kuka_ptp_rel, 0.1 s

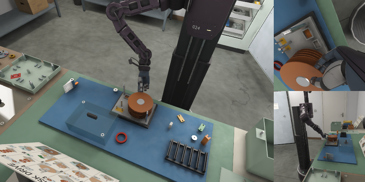R joints 59 66 -121 125 -20 -45 -82, 395 -198 108, 93 35 -15, -14 -5 -99, 14, tips 13 27 104, 20 52 105, 5 54 105, -8 34 54, -18 32 49. Torso joints 826. Base. Camera 987 -20 799, -63 -22 -74, -37 93 5

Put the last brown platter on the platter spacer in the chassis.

PTP_REL {A1 -0.44, A2 1.50, A3 -0.21, A4 1.28, A5 -1.05, A6 -0.06, A7 -0.08}
SET_middle({middle_x 1.0, middle_y -1.4, middle_z 0.6})
